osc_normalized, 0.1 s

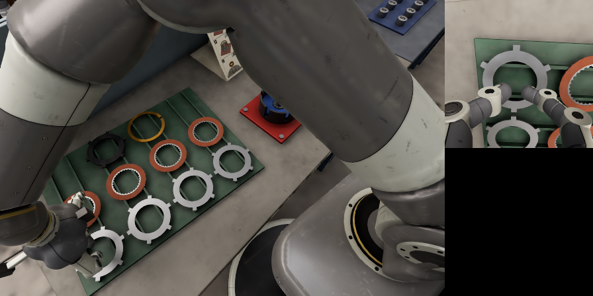R 402 447 61, 0 -1 -100, 100 0 0, 12, tips 0 -22 175, 30 124 158, 0 14 176, -30 124 158. Base. Camera 137 269 670, 41 -29 -86, -60 -80 -2

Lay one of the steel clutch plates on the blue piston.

[0.000, 0.000, 0.000, 0.000, 0.000, 0.000, 0.82, 0.000, -0.039, 0.019, 0.000, 0.019, -0.018, 0.000, 0.074, 0.030, 0.000, 0.021, -0.018, 0.000, 0.000, 0.000]
